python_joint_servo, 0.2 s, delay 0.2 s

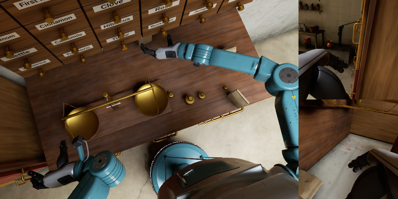R joints 87 23 -95 74 -114 16 132, 675 -15 174, 84 7 -53, -8 100 0, 96, tips 15 -12 123, 21 106 124, 4 106 125. L joints 1 129 22 140 -99 111 5, 353 443 391, 61 41 -68, 47 -88 -10, 96, tips 15 12 123, 21 -106 124, 4 -106 125. Torso joints 362. Camera 299 154 1081, 17 -6 -98, -34 -94 0
right.servo_j([1.524, 0.400, -1.666, 1.299, -1.986, 0.282, 2.300])
right.gripper.move(0.096)
right.move_thumb(0.015, -0.012, 0.123)
right.move_index(0.021, 0.106, 0.124)
right.move_middle(0.004, 0.106, 0.125)
left.servo_j([0.012, 2.259, 0.389, 2.442, -1.728, 1.937, 0.081])
left.gripper.move(0.096)
left.move_thumb(0.015, 0.012, 0.123)
left.move_index(0.021, -0.106, 0.124)
left.move_middle(0.004, -0.106, 0.125)
torso.move(0.362)

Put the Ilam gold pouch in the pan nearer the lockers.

right.servo_j([1.444, 0.403, -1.530, 1.303, -1.993, 0.355, 2.200])
left.servo_j([0.029, 2.261, 0.395, 2.434, -1.717, 1.942, 0.063])
torso.move(0.358)
